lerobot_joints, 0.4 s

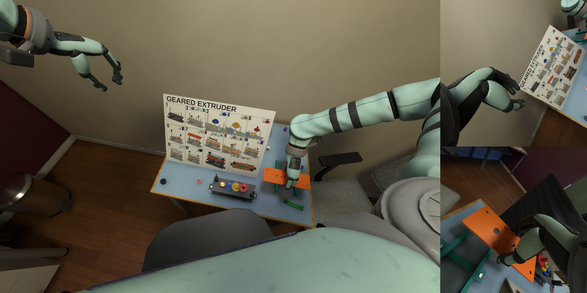R joints 75 77 -114 114 135 -68 -108, 249 -313 110, 1 0 -100, -91 42 -1, 52, tips 13 4 105, 20 69 105, 5 69 105. L joints 90 77 -65 113 120 -71 30, 464 159 437, 1 0 -100, -66 75 -1, 20, tips 13 -23 105, 20 -56 105, 5 -56 105. Torso joints 303. Base. Head -13 54. Camera 97 -17 678, 51 -13 -85, -22 -98 1
{"right_j1.pos": 75.3, "right_j2.pos": 76.8, "right_j3.pos": -114.4, "right_j4.pos": 113.6, "right_j5.pos": 135.1, "right_j6.pos": -67.6, "right_j7.pos": -107.6, "right_grip.pos": 65, "right_thumb_x.pos": 12.6, "right_thumb_y.pos": 4.0, "right_thumb_z.pos": 104.6, "right_index_x.pos": 20.1, "right_index_y.pos": 68.8, "right_index_z.pos": 105.3, "right_middle_x.pos": 5.1, "right_middle_y.pos": 68.9, "right_middle_z.pos": 105.0, "left_j1.pos": 90.1, "left_j2.pos": 76.6, "left_j3.pos": -64.6, "left_j4.pos": 112.9, "left_j5.pos": 119.7, "left_j6.pos": -70.5, "left_j7.pos": 30.0, "left_grip.pos": 25, "left_thumb_x.pos": 12.7, "left_thumb_y.pos": -22.8, "left_thumb_z.pos": 104.6, "left_index_x.pos": 19.9, "left_index_y.pos": -55.8, "left_index_z.pos": 105.5, "left_middle_x.pos": 5.0, "left_middle_y.pos": -55.6, "left_middle_z.pos": 105.3, "t1.pos": 303.2, "forward.pos": 0.0, "left.pos": 0.0, "turn_left.pos": 0.0, "pan.pos": -12.7, "tilt.pos": 54.4}

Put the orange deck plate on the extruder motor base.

{"right_j1.pos": 82.4, "right_j2.pos": 67.6, "right_j3.pos": -112.8, "right_j4.pos": 118.8, "right_j5.pos": 136.5, "right_j6.pos": -64.7, "right_j7.pos": -94.1, "right_grip.pos": 46, "right_thumb_x.pos": 14.0, "right_thumb_y.pos": 31.5, "right_thumb_z.pos": 100.9, "right_index_x.pos": 18.9, "right_index_y.pos": 55.0, "right_index_z.pos": 103.6, "right_middle_x.pos": 5.4, "right_middle_y.pos": 54.9, "right_middle_z.pos": 101.1, "left_j1.pos": 89.8, "left_j2.pos": 76.5, "left_j3.pos": -64.6, "left_j4.pos": 112.9, "left_j5.pos": 119.4, "left_j6.pos": -70.3, "left_j7.pos": 30.0, "left_grip.pos": 26, "left_thumb_x.pos": 12.8, "left_thumb_y.pos": -22.6, "left_thumb_z.pos": 104.6, "left_index_x.pos": 20.0, "left_index_y.pos": -56.0, "left_index_z.pos": 105.5, "left_middle_x.pos": 4.5, "left_middle_y.pos": -55.3, "left_middle_z.pos": 105.3, "t1.pos": 304.9, "forward.pos": 0.0, "left.pos": 0.0, "turn_left.pos": 0.0, "pan.pos": -12.7, "tilt.pos": 54.3}
